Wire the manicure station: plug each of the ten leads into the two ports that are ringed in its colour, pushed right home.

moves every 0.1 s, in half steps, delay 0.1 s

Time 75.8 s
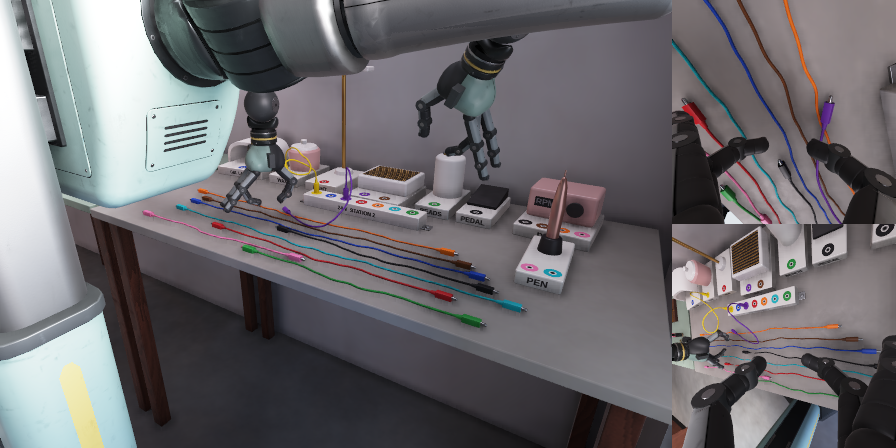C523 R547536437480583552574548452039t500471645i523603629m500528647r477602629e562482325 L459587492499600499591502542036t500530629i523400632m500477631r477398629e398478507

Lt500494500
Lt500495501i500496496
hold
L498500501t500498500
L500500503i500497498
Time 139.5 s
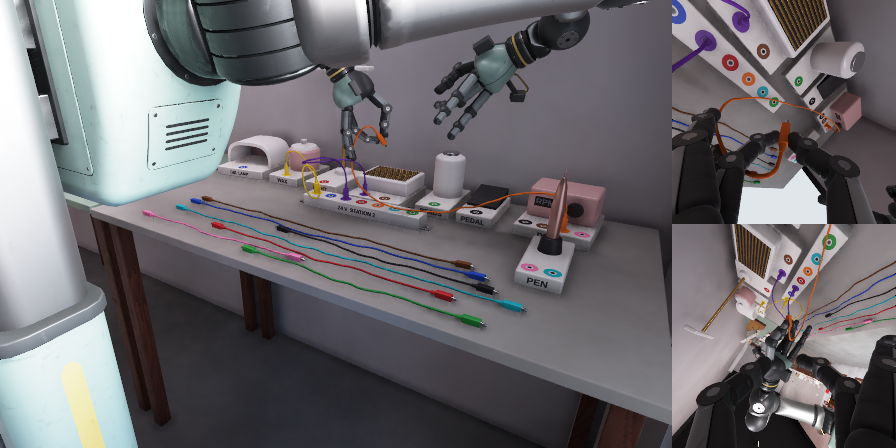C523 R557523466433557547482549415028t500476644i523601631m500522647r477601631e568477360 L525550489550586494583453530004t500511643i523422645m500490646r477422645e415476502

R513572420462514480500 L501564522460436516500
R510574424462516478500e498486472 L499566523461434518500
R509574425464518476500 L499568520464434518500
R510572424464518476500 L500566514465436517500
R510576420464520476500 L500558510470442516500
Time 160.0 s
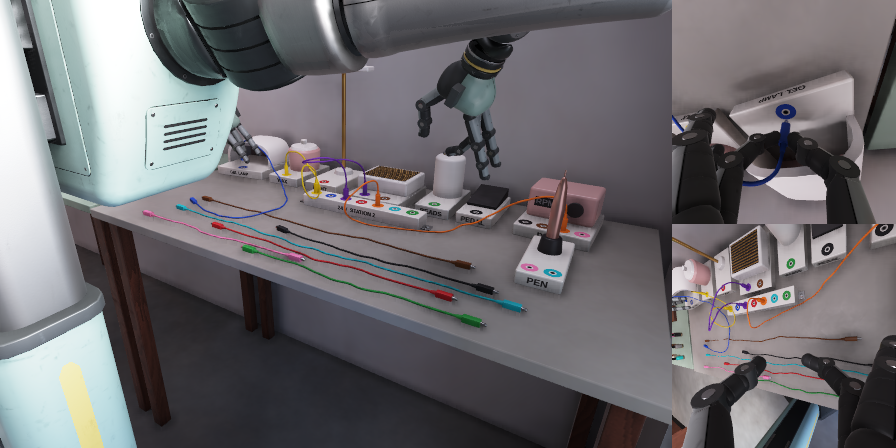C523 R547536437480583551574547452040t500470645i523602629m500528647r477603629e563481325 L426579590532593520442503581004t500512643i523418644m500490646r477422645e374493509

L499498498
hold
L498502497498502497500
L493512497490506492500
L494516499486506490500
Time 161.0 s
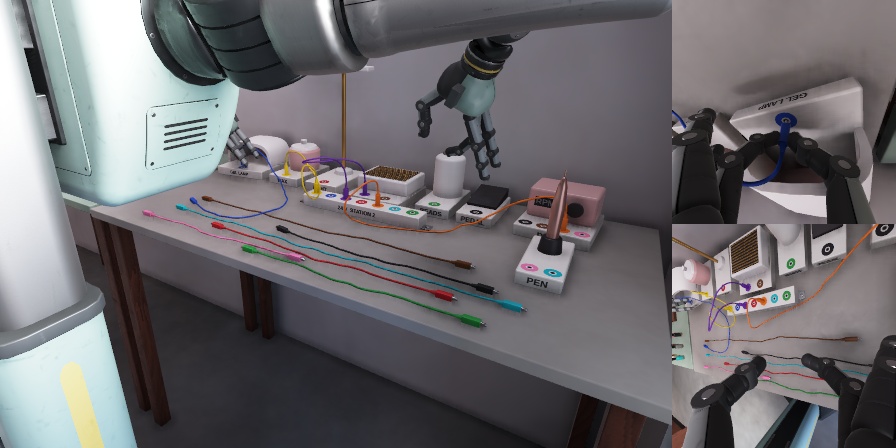C523 R547536437480583551574547452040t500470645i523602629m500528647r477603629e563481325 L425583590538592512445511583004t500512643i523418644m500490646r477422645e381497509

L498520497e508510501
L498524497
L495526496
L495520496
L495522496
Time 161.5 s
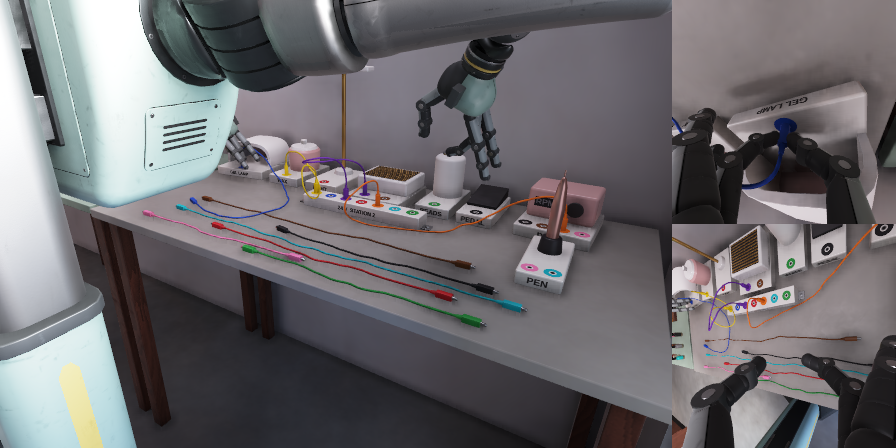C523 R547536437480583551574548452040t500470645i523602629m500528647r477603629e563481325 L425585590538592513446511583004t500511642i523418644m500489646r477422645e381498509

hold
hold
L496508498
L496498498
L496496498
hold
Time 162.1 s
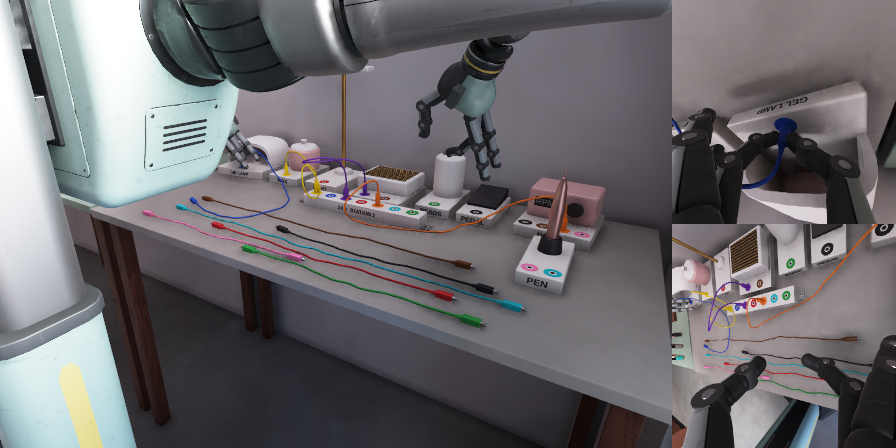C523 R547537437480583551574547452040t500470645i523602629m500528647r477603629e563481325 L425585590538592512446512583004t500511642i523418644m500489646r477422645e381497509

L496496498
hold
hold
L499496498
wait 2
Lm500552452
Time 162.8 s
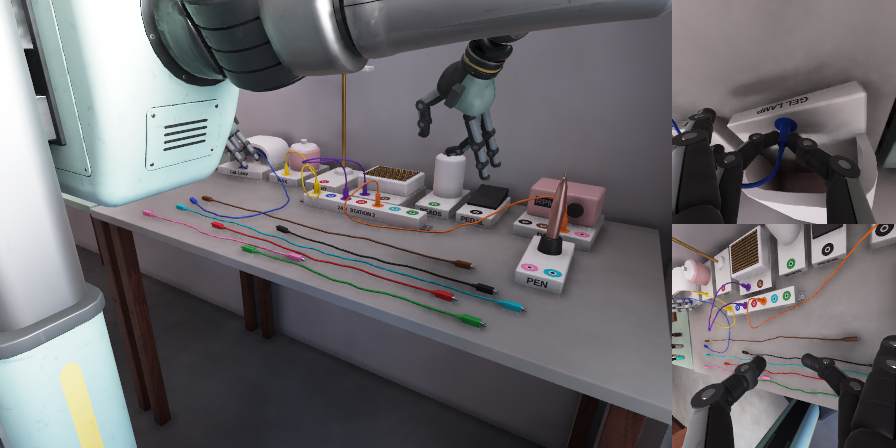C523 R547536437480583551574547452040t500470645i523602629m500528647r477603629e563481325 L425585590537592512445512583004t500511642i523418644m500489646r477422645e381497509

Lt500474484i500495497m500542468r500494497
Lt500495497i500486491m500516491r500486492
Lt500511502i500485490m500492500r500482489
Lt500513503i500488491m500488501r500483489
Lt500514502i500490492m500487501r500488491
Lt500508502m500492501r500493494
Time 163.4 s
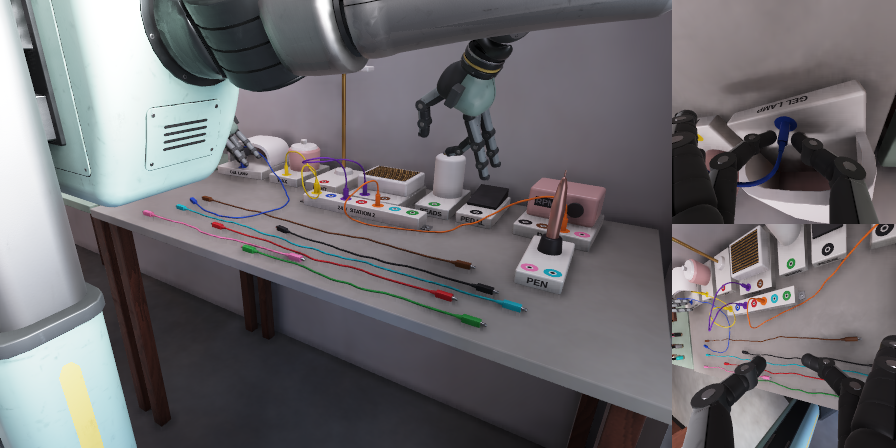C523 R547536437480583551574547452040t500470645i523602629m500528647r477603629e563481325 L425584591538592512445511583020t500520644i523403634m500482646r477403634e381497509

Lt500503500m500498500
Lm500501500r500498498
Lt500499500
L497496495
L490486492
L481472491
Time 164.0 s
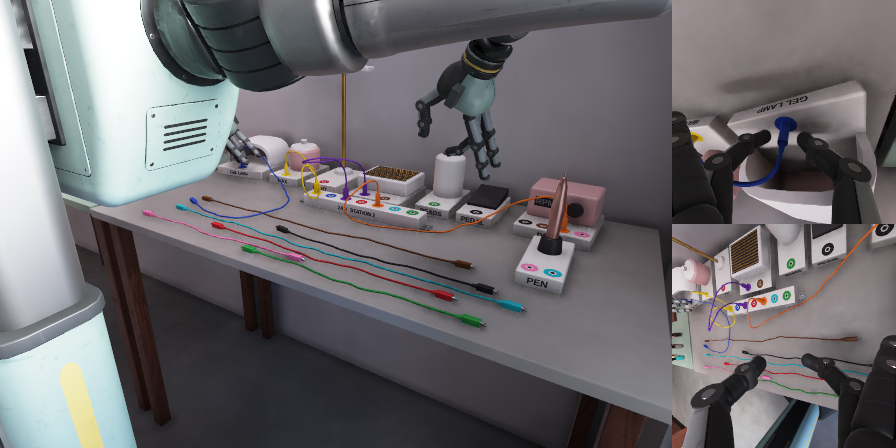C523 R547536437480583551574547452040t500470645i523602629m500528647r477603629e563481325 L425584590537592512445511583029t500524645i523398629m500478647r477398629e379496509

L465454492
L452444497
L443440516
L442438529500502500500
L460416516503512505500
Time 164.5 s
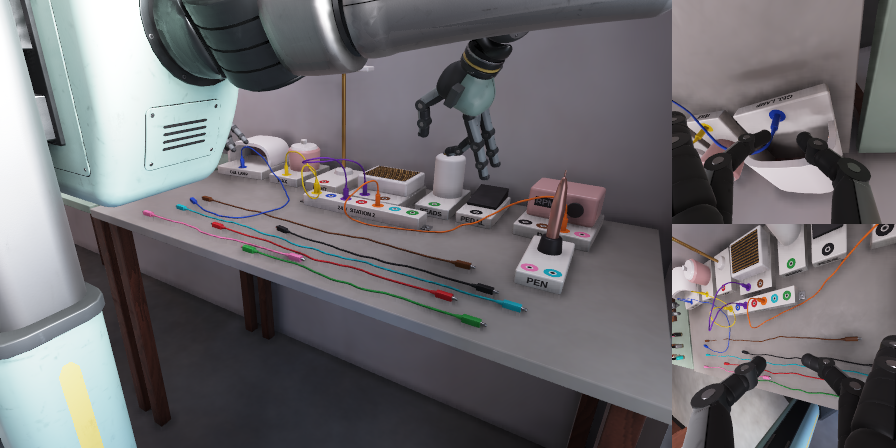C523 R547536437480583551574547452040t500470645i523602629m500528647r477603629e563481325 L413571592538592512446512583029t500524645i523398629m500478647r477398629e376489509

L476400487508524511500
L486430452510534515500
L484472425510540515500
L484498414510546518500
L488516403511552519500
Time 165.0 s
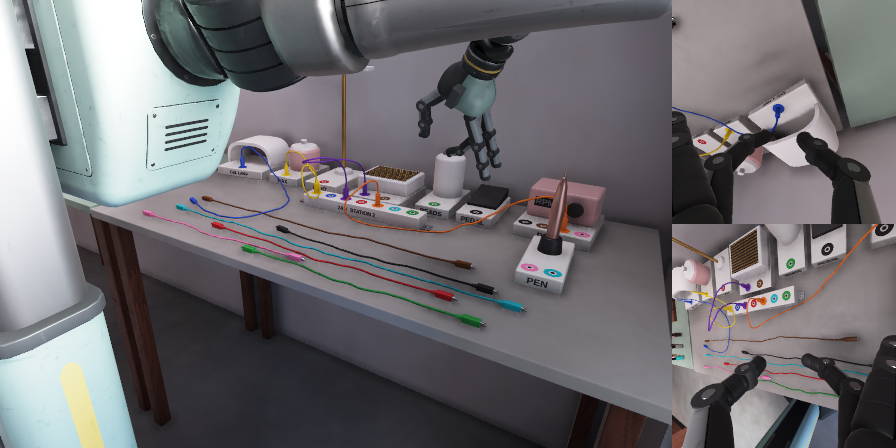C523 R547536437480583551574548452040t500470645i523602629m500528647r477603629e563481325 L408556585532594510466501594029t500524645i523398629m500478647r477398629e364478506

L492532391511560522500
L492538384509564520500
L491538382507564520500
L490538385505564521500
L491540386504564519500
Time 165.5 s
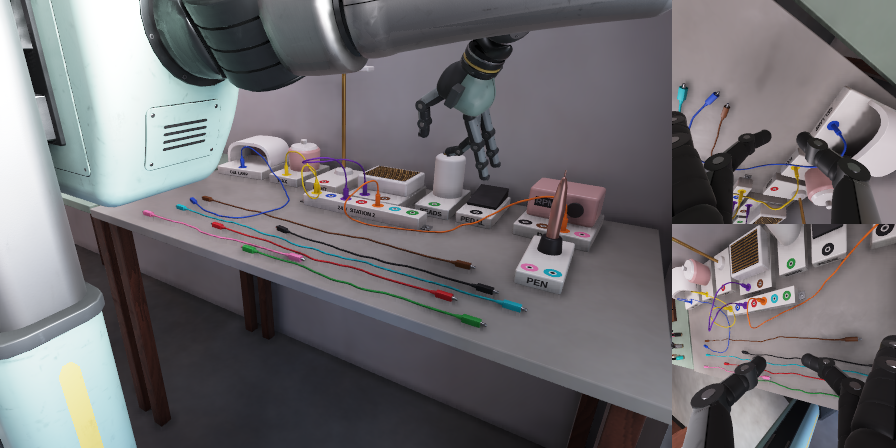C523 R547536437480583551574547452040t500470645i523602629m500528647r477603629e563481325 L404565553516599505528490596029t500524645i523398629m500478647r477398629e342479498

L492548391501564519500e484502491
L492558398498564518500e497506500
L496562427496554515500e509516509
L497562453495542511500
L499552478497530507500
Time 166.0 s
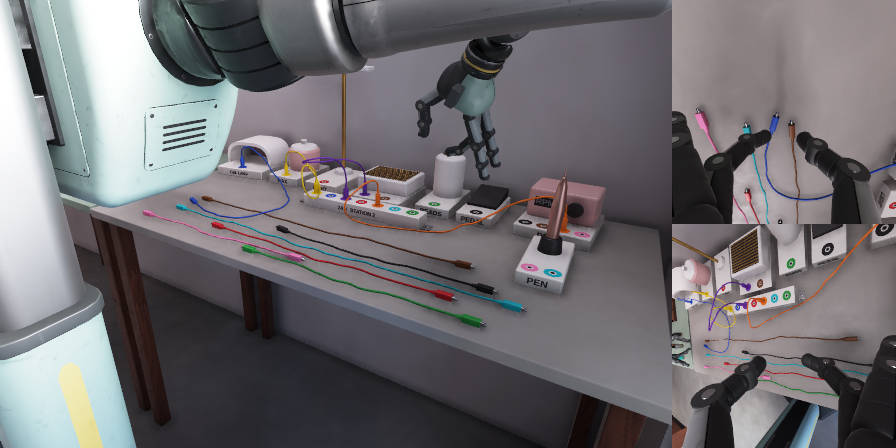C523 R547536437480583551574547452040t500470645i523602629m500528647r477603629e563481325 L402580529502600500575499566029t500524645i523398629m500478647r477398629e341483498

L499540491499520506500
L500524497
L500512497500502500500
L499504498
hold
